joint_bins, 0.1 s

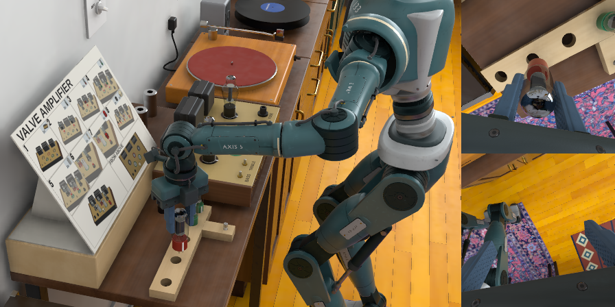R joints 50 117 -33 131 -64 93 -157, 244 -409 1072, 0 0 -100, 0 -100 0, 110. L joints 108 99 -117 85 88 -81 -45, 304 628 883, 0 0 -100, -51 -86 0, 36. Torso joints 382. Base. Camera -240 1680 1848, 32 -77 -55, -91 -41 4

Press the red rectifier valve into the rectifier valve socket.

128 128 128 128 128 128 128 255 141 137 131 145 121 111 142 1 129 128 128 128
